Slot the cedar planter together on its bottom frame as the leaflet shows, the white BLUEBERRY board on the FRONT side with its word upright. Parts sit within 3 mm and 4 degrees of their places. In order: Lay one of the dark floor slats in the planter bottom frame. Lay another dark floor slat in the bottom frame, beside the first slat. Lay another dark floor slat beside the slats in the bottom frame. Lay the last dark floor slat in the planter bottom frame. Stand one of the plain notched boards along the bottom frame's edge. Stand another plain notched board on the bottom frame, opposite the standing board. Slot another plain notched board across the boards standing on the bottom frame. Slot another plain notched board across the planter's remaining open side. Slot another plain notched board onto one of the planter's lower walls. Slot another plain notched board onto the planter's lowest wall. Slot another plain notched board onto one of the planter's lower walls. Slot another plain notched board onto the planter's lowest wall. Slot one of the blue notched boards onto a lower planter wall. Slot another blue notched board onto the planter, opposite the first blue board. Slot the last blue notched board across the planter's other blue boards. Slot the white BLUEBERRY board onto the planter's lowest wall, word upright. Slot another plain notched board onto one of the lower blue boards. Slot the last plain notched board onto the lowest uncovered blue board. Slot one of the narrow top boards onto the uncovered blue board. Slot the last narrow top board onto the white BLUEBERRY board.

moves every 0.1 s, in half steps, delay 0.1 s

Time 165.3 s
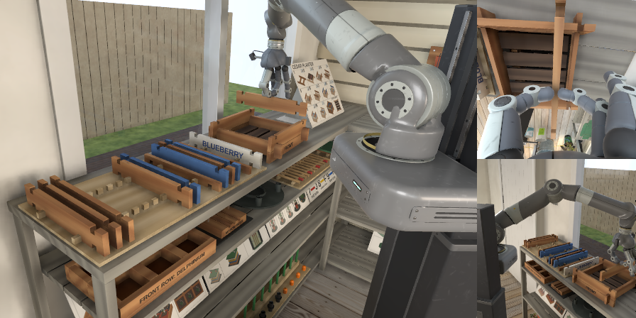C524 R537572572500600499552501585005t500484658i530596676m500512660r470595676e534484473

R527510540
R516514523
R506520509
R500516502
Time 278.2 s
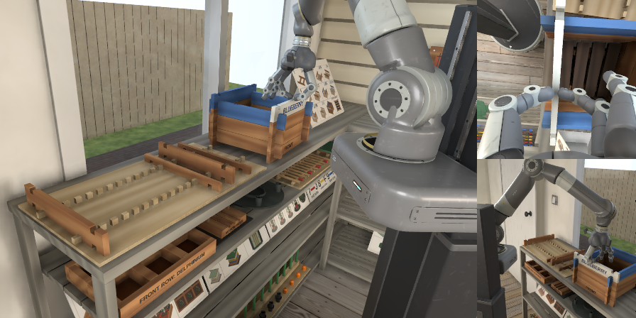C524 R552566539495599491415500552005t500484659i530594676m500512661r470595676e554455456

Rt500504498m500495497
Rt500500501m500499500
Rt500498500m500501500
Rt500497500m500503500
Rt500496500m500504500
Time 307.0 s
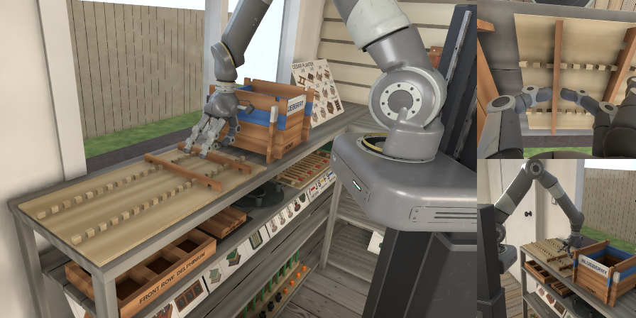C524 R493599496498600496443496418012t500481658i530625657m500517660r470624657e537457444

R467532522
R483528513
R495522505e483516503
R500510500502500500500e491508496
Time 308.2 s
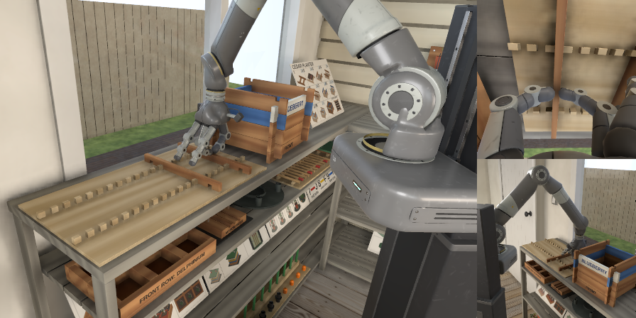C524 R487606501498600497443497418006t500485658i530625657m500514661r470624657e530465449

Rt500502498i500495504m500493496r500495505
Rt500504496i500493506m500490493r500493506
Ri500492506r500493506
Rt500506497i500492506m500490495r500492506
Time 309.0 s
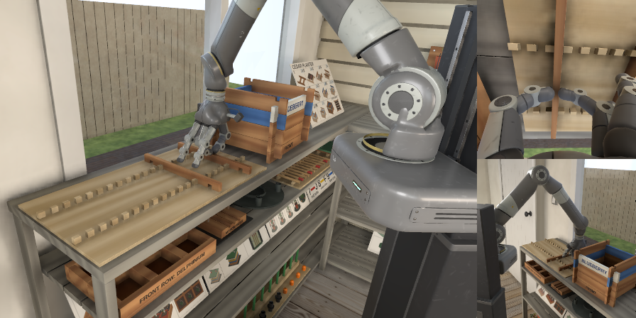C524 R487606501498600497443497418005t500484658i530610668m500513660r470611668e530465449

R500488500i500492505
R500466500i500492504r500494504
R502436500i500492504r500495503
R504408499500502500500i500493504r500497502
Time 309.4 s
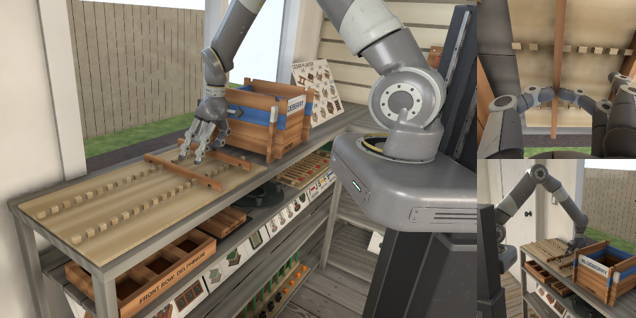C524 R487601501498600497443497418005t500484658i530600673m500513660r470603673e531463448

R506390499500512500500
R511380498498526498500
R511384496498538498500r500501499
R513394496500552498500
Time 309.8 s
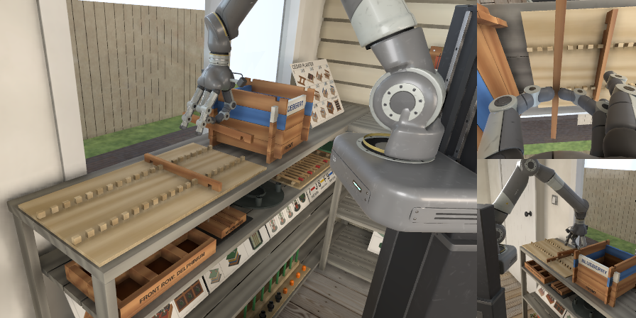C524 R489576500498600498432497426005t500484658i530595676m500513660r470601674e541453439

R513406496498558498500
R513416498498560498500r500498501
R512424500500560498500
R512424500500560498500
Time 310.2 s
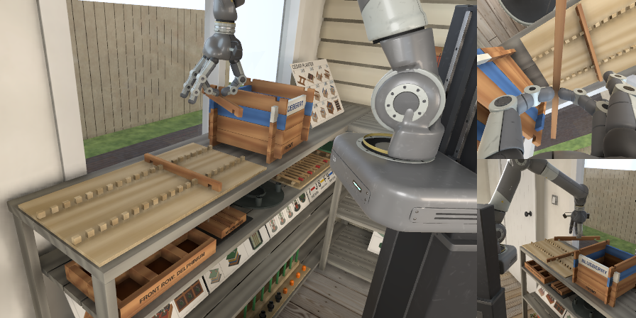C524 R492556500497600499407497463005t500484658i530595677m500513660r470601674e549446431

R515424499498560498500
R514426501498558498500
R514426503498558500500
R514426501498558500500
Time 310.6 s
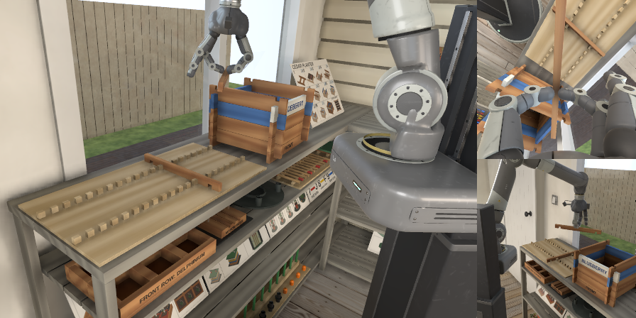C524 R495539500497600500400497508005t500484658i530595677m500513660r470600675e555443425

R516424503500558498500
R515426505500558498500
R515426505498558498500
R517426507498558498500
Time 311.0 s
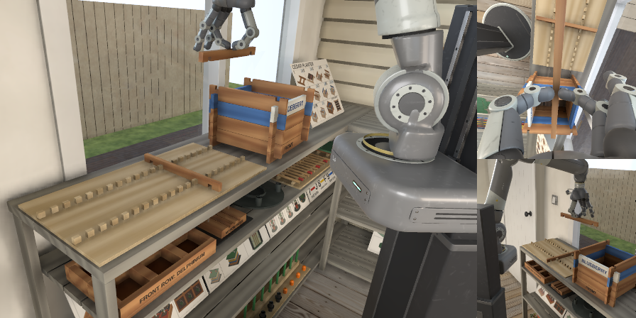C524 R498522501498600501414497552005t500484658i530595677m500513660r470599675e559441422

R517428509498560500500
R519428510498560500500
R518428514498558498500
R517428518498558498500
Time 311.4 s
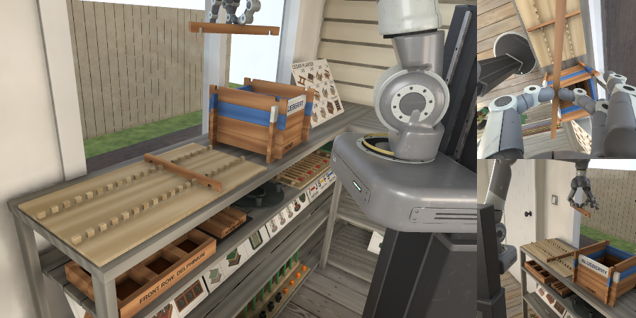C524 R502506503499600501447498585005t500484658i530595677m500513660r470599675e561440422

R518432522500558498500
R519432526500558500500
R520438534498558500500e461514523
R520446547498558500500
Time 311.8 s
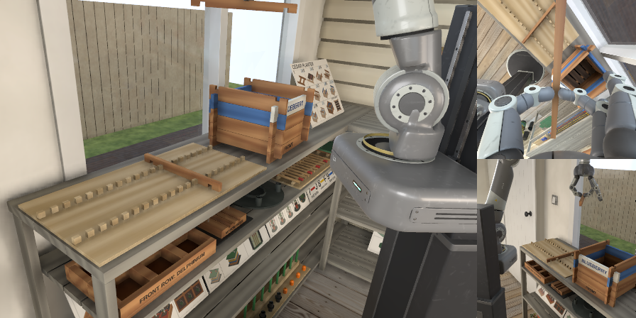C524 R507490508499600502490498599005t500484658i530595677m500513660r470599675e558441424

R513462558498558498500
R515482568498558498500
R510506573500558500500
R504526574500558500500
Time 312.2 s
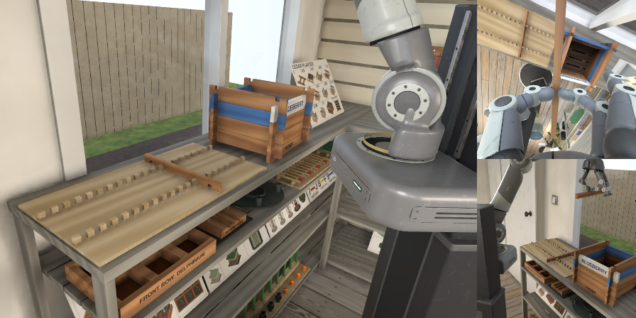C524 R510483521501600501535499594005t500484658i530595677m500513660r470599675e548447434

R499540567500558500500
R496548562500558500500
R497550558502558500500
R496554554502558502500
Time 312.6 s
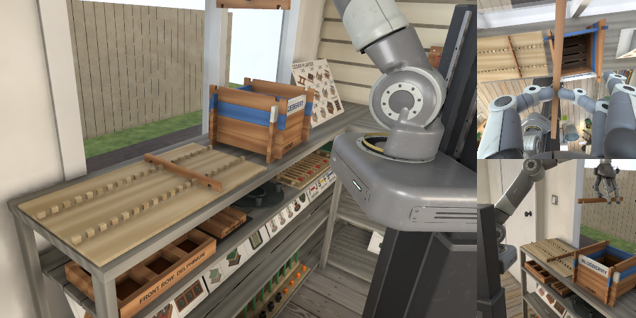C524 R510492536501600499573499568005t500484658i530595677m500513660r470599675e540457448

R494556552502558502500
R491558549502558500500
R491562547502558500500
R491562545502558500500
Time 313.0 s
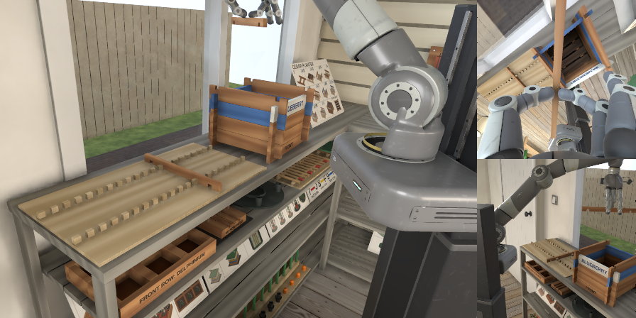C524 R508505547501600499596499529005t500484658i530595677m500513660r470599675e535466457

R492562543502560500500
R492564541502560500500
R488570542502558502500
R487580546502558502500e479560533
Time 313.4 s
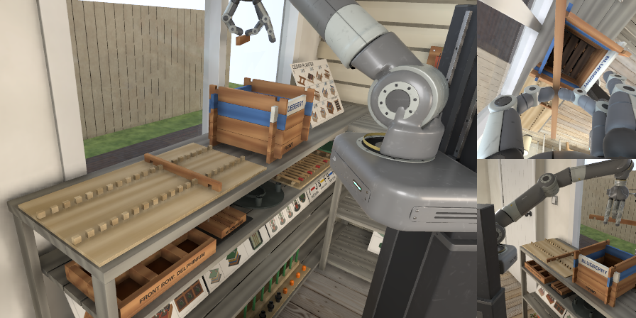C524 R506519556501600499599499483005t500484658i530595677m500513660r470599675e531477465

R489588549502550500500e481564533
R485592546502538500500e488560532
R487586538502524500500e493552523
R492574529502510500500e493542515
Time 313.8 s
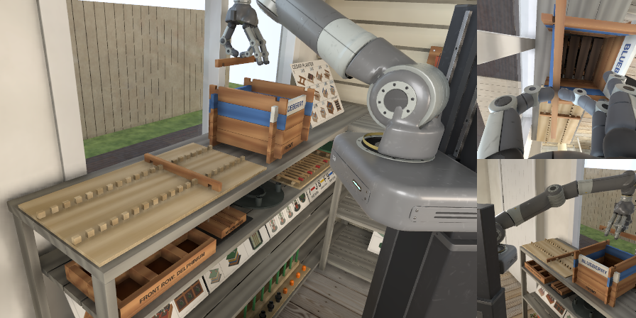C524 R503539566500600499587499450005t500484658i530595677m500513660r470599675e528491473

R495556517502502502500
R497538506
R500522500
R500508500502500500500
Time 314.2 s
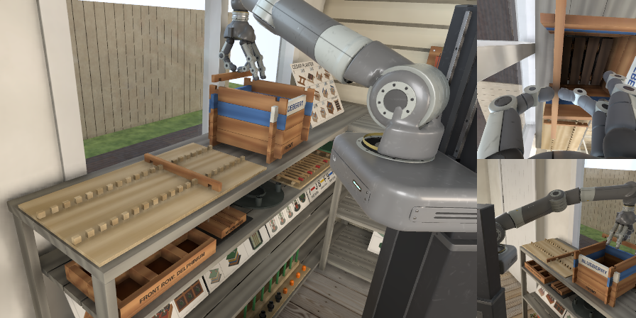C524 R502551570500600499585500448005t500484658i530595677m500513660r470599675e526497476

hold
hold
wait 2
R500502498
R502506498502500498500
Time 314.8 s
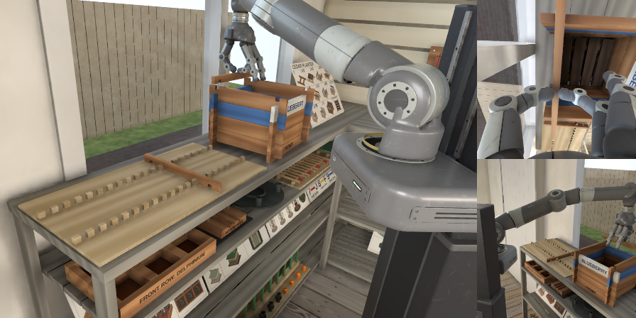C524 R502551570500600500585500448005t500484658i530595677m500513660r470599675e525497475

R502510498
R500510498502500498500
R502510500
R500510500
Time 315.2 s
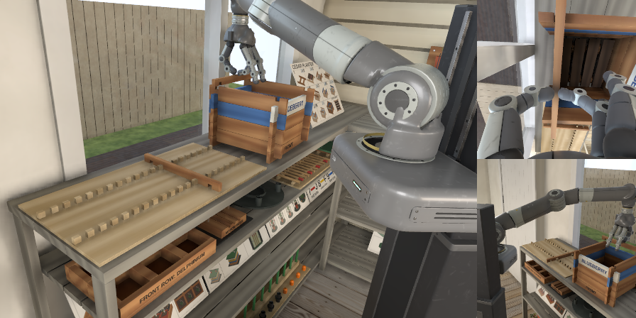C524 R502553570500600501585500448005t500484658i530595677m500513660r470599675e523497473

R500512500
R500512500
R500512500
R500514500
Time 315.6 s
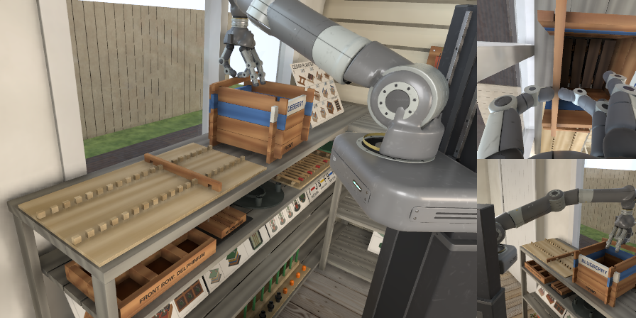C524 R502555570501600502585500448005t500484658i530595677m500513660r470599675e522498473

R500500500
hold
hold
hold
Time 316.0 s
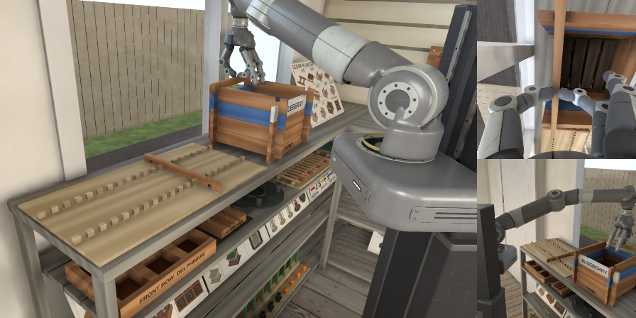C524 R502556570501600501585500448005t500484658i530595677m500513660r470599675e522498473

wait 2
R500492500
R500486500
hold
R500496498
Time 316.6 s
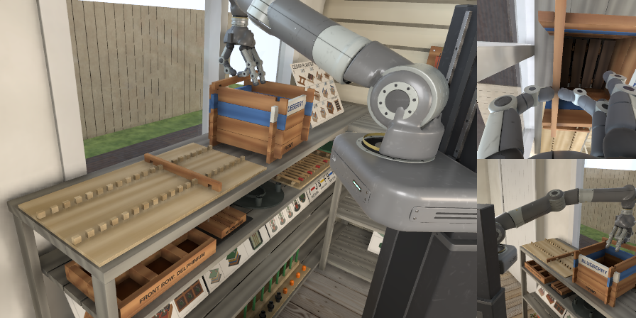C524 R502554570501600501585500448005t500484658i530595677m500513660r470599675e523498473

hold
hold
hold
R500502500
R501506496502500498500
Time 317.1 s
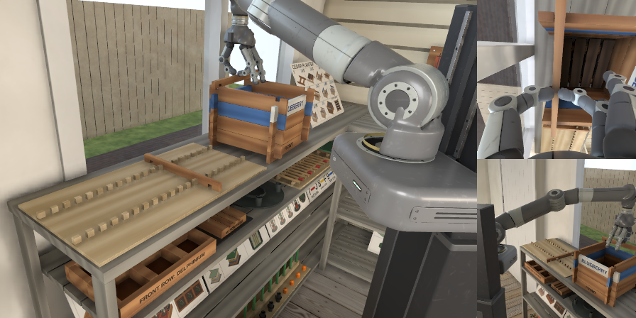C524 R502554570501600501585500448005t500484658i530595677m500513660r470599675e523497473

R501508494505500497500
R501506496
R500504498
R497504504
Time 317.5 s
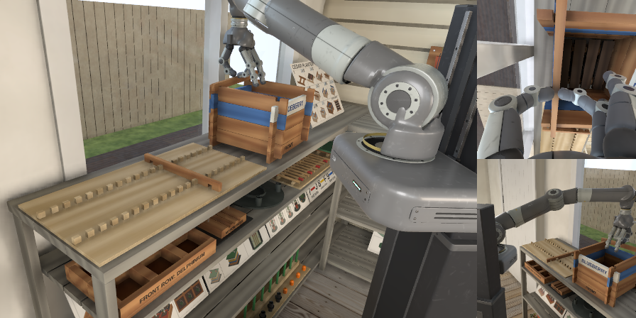C524 R502555569502600503585500448005t500484658i530595677m500513660r470599675e520497470

hold
R502502498
R505502497
R498502500
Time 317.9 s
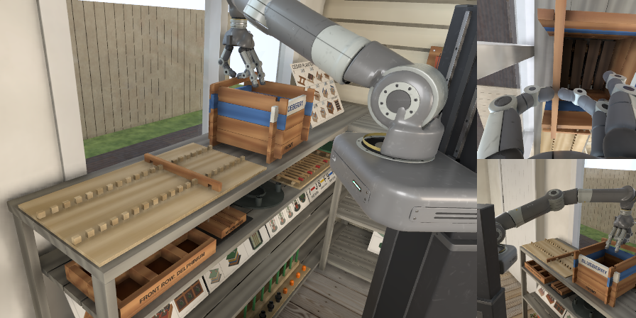C524 R502556569502600503585500448005t500484658i530595677m500513660r470599675e520498470

R498502502
R502504498
hold
R498502502
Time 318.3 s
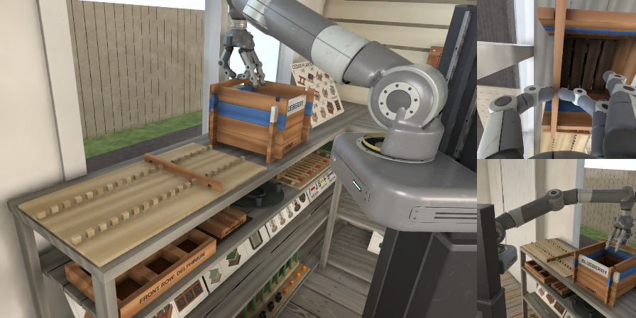C524 R502557569502600503585500448005t500484658i530595677m500513660r470599675e520498470

hold
R502504498
R505502497498498502500
R500502500
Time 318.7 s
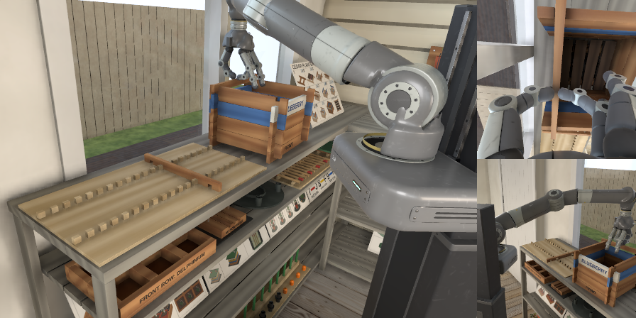C524 R502557569502600503585500448005t500484658i530595677m500513660r470599675e520498470

R499502504498500502500
R500502500
R502502498498500502500
R498502500
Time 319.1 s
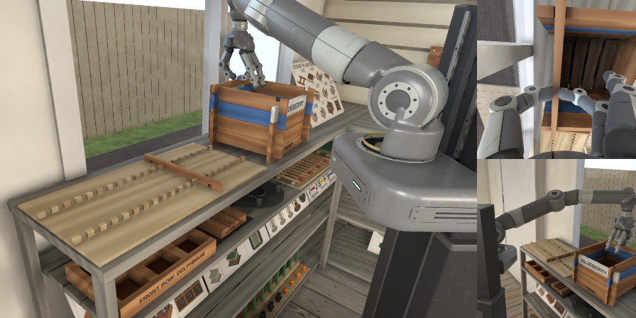C524 R502558569501600502586500448005t500484658i530595677m500513660r470599675e521498472

R498504502498500502500
R500506500
R502506498498500502500t500507496m500491496r500499500
R502508498
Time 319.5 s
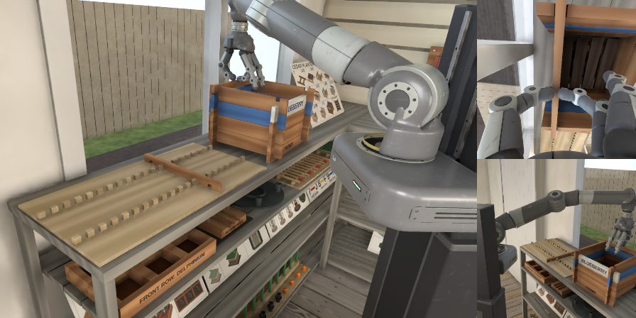C524 R502559569500600500586500448005t500484658i530595677m500513660r470599675e522499473

R502506500
Rm500491495r500497501
hold
R500500500
hold
